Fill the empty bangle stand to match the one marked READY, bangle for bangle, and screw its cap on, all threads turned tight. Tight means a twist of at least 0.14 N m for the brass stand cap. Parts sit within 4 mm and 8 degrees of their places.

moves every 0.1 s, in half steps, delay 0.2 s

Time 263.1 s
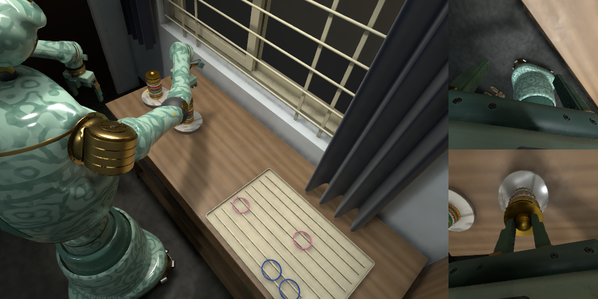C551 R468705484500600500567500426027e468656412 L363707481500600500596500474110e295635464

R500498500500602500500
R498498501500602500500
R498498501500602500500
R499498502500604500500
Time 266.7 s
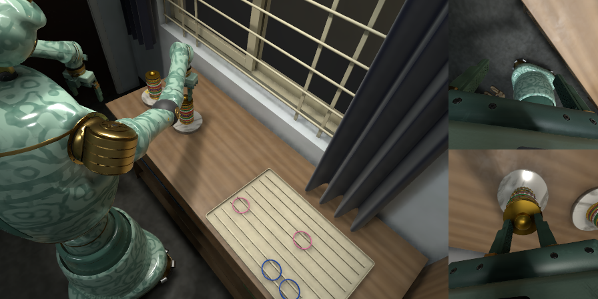C551 R467705484500600500407500537038e460659412 L363707481500600500596500474110e295635464

R500500500500398500500
R499500498500398500500
R499498498500398500500
R500498500500398500500
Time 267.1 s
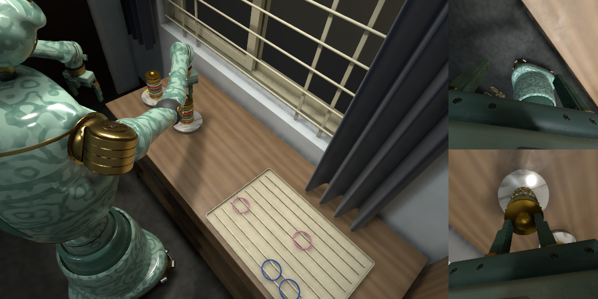C551 R468706484500600500412500452038e463658412 L363707481500600500596500474110e295635464

R500498500502398499500
R500498500502396499500
R499500498500396500500
R499500498500398500500
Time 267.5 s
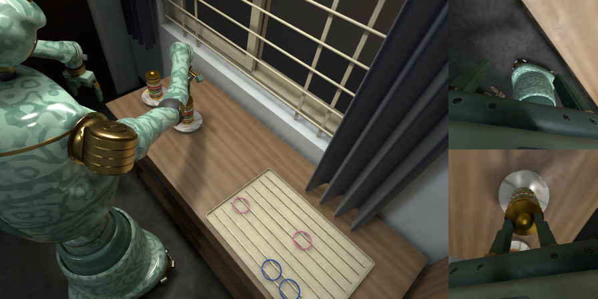C551 R468705484500600500472500404038e465657412 L363707481500600500596500474110e295635464

R500498500500398500500
R500498500500398500500
R500500500500398500500
R500500500502398499500
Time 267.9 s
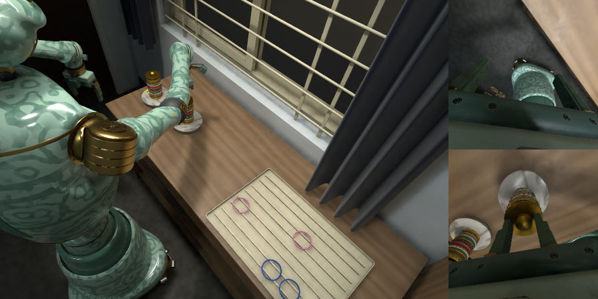C551 R468705484500600500548500413038e466656412 L363707481500600500596500474110e295635464

R499498498502396499500
R499498498500400500500
R502498499500420500500
R500498500500444500500
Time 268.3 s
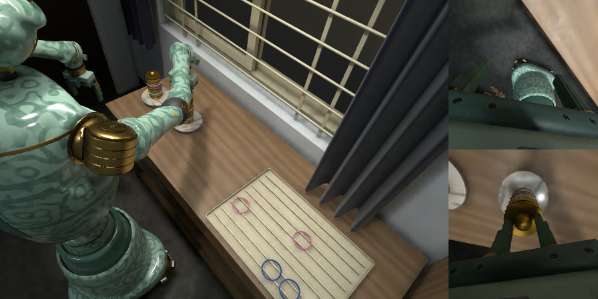C551 R467706484500600500596500473038e468656411 L363707481500600500596500474110e295635464

R499500498500470500500
R499500498500490500500
hold
R500498500500500500485
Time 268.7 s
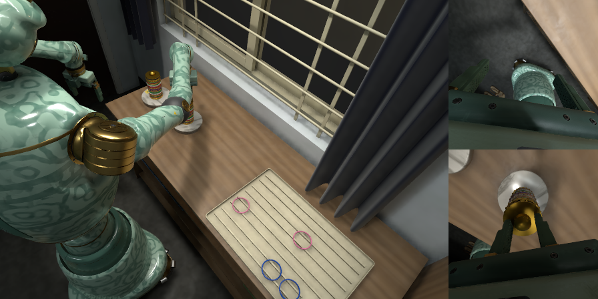C551 R468706484500600500600500508038e469655412 L363707481500600500596500474110e295635464

hold
hold
hold
R502498499500508500500
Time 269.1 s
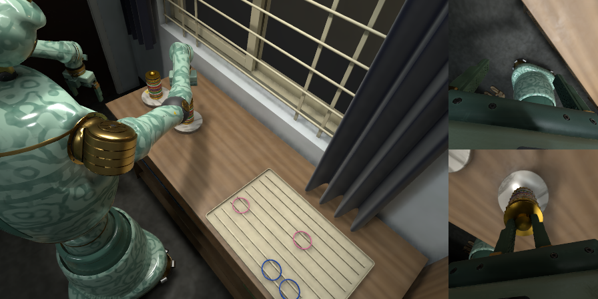C551 R467706484500600500600500509027e469655412 L363707481500600500596500474110e295635464

R502498499500544500493
R502498499500584500504
R502498499500602500500
R502498499500604500500
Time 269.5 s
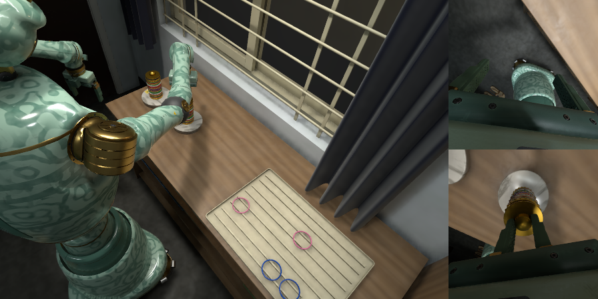C551 R467706484500600500599500486027e468655412 L363707481500600500596500474110e295635464

R502498499500604500500
R500498500502604499500e501502498
R500498500502604499500
R500498500500604500500
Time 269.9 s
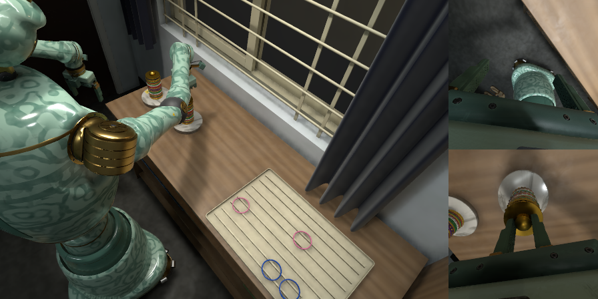C551 R468706484500600500560500420027e467656412 L363707481500600500596500474110e295635464

R500498500500604500500
R500498500500604500500
R500498500500604500500
R500498500500604500500
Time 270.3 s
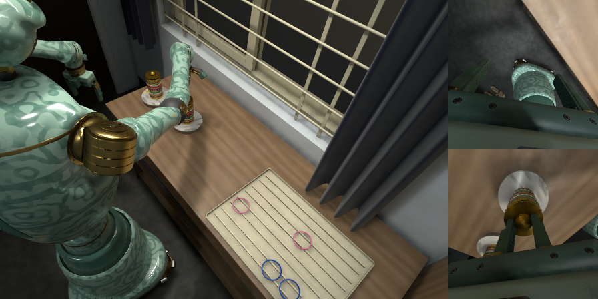C551 R468706483500600500486500401027e466657412 L363707481500600500596500474110e295635464

R501498502500604500500
R501498502500604500500
R501498502500604500500
R501498502502604499500
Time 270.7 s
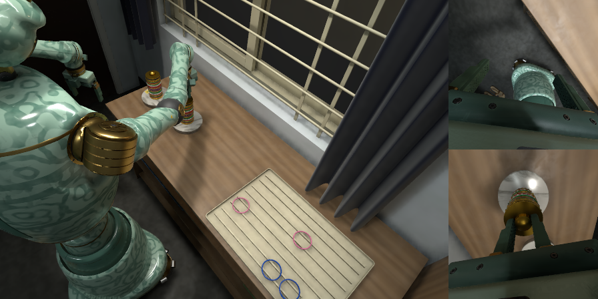C551 R468706483500600499420500440027e464657412 L363707481500600500596500474110e295635464

R501498502502604499500
R501498502502604499500
R501498502502604499500
R501498502502604499500
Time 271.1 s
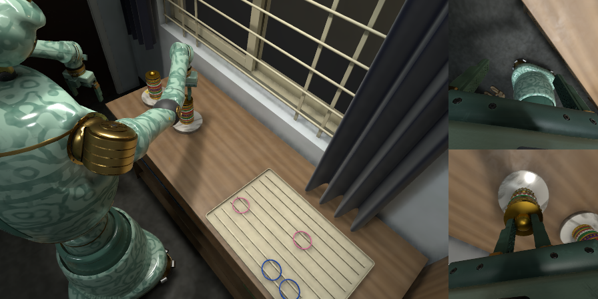C551 R467706483500600499401500514027e461658412 L363707481500600500596500474110e295635464

R501498502500604500500e492502502
R501498502500604500500
R502498501502604499500
R500498500502602499500
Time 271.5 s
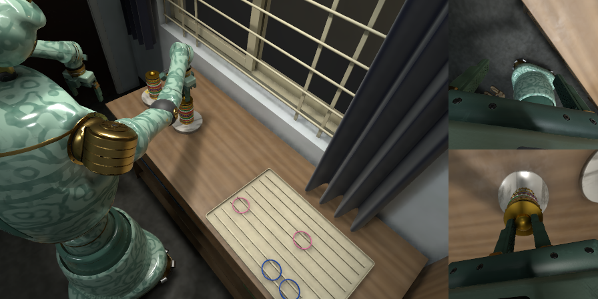C551 R467706484500600499440500580027e459659413 L363707481500600500596500474110e295635464

R498498499500582500500
R498498501500558500500
R500498500500532500500
hold
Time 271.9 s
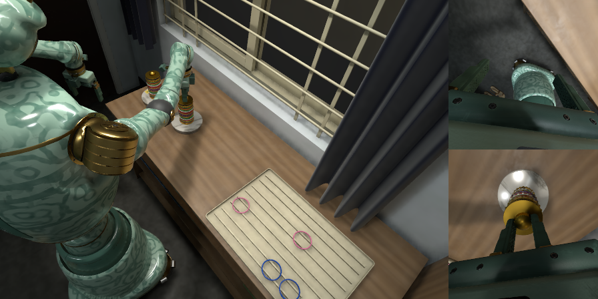C551 R468706484500600500503500600028e456660413 L363707481500600500596500474110e295635464

hold
R498498501502502499532
hold
hold
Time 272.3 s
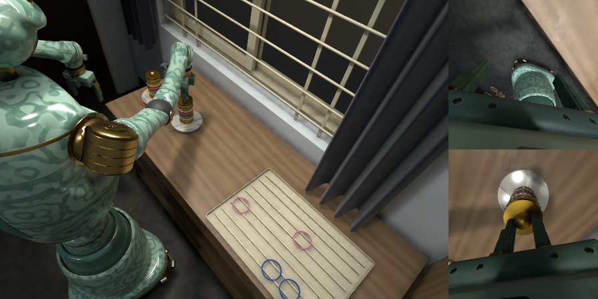C551 R468706484500600500512500599029e455660413 L363707481500600500596500474110e295635464

hold
R501498498500498500540
R501484498500494500500
R500466500500488500500
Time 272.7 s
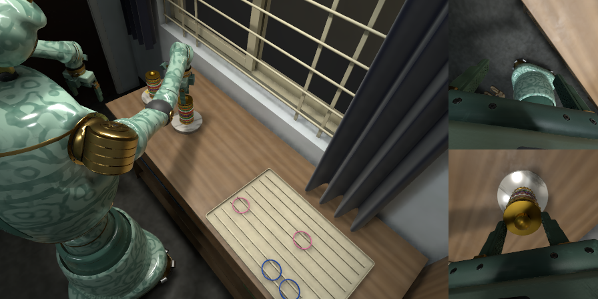C551 R467706484500600500513500599060e455660413 L363707481500600500596500474110e295635464

R498438501500480500500
R499416498500472500500e494470516
R499406498498468501500e491460519
R499408498498468501500e485456522
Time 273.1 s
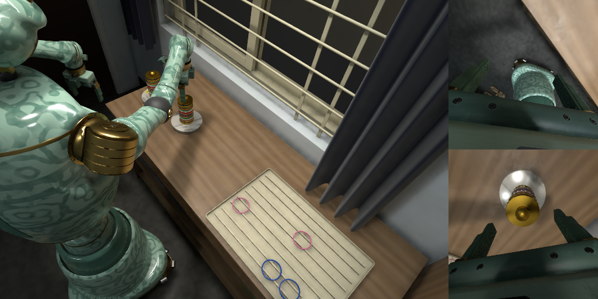C551 R468696484500600501501499600100e453658414 L363707481500600500596500474110e295635464

R499430498500474500500
R500454500500484500500
R499478498
R499492498
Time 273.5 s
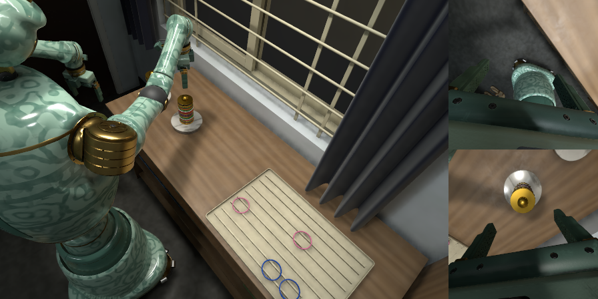C551 R468679484500600501480499598100e451651418 L363707481500600500596500474110e295635464

R500498500499498498500
hold
R499500498500500500500
hold
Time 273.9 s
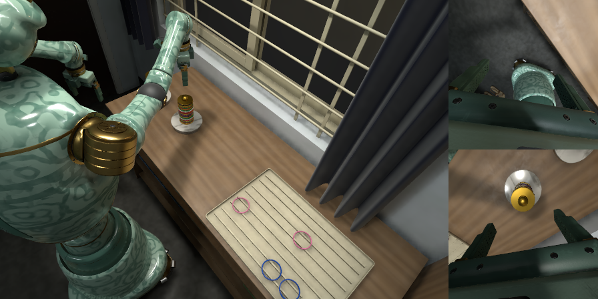C551 R468677484500600500477500597100e450648419 L363707481500600500596500474110e295635464

hold
hold
hold
hold
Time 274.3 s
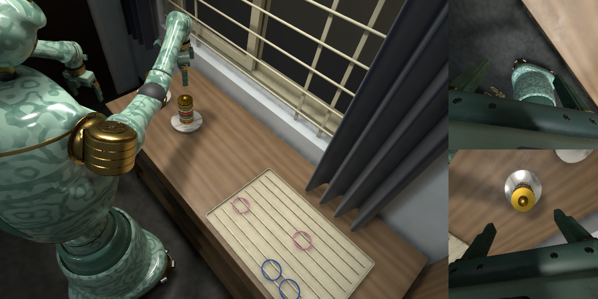C551 R468677484500600500478500597100e450649419 L363707481500600500596500474110e295635464

hold
hold
hold
hold
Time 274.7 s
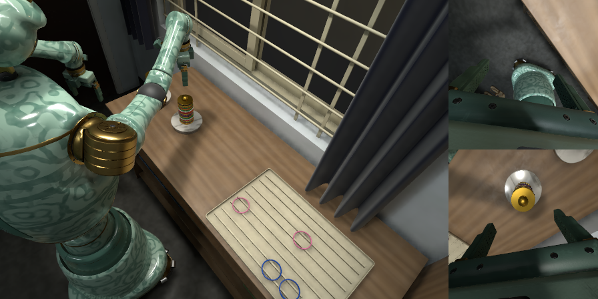C551 R468677484500600500478500597100e450649419 L363707481500600500596500474110e295635464

hold
hold
hold
hold
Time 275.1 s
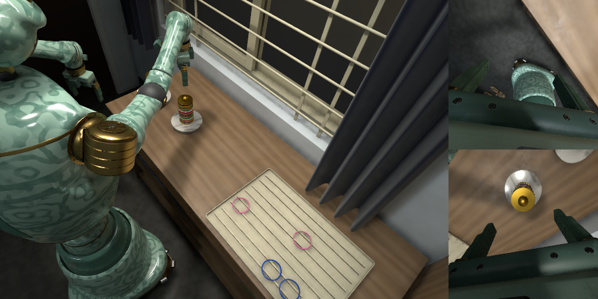C551 R468677484500600500478500597100e450649419 L363707481500600500596500474110e295635464

done
